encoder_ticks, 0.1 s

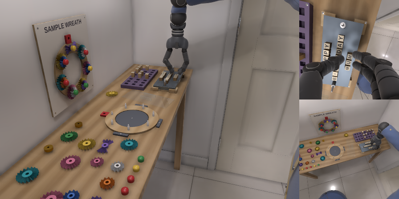R joints 124 54 -130 95 -78 19 -79, 763 -506 71, -2 1 -100, -90 -43 2, 20, tips 0 -24 177, 15 17 177, -15 20 179. Torso joints 509. Base. Camera 218 540 478, 51 -74 -45, -83 -56 0
3456,2664,572,3132,1164,2260,1148,20,0,-24,177,15,17,177,-15,20,179,509,0,0,2048

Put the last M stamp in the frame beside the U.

3471,2648,574,3140,1157,2275,1115,46,0,-38,176,15,34,177,-15,36,178,509,0,0,2048
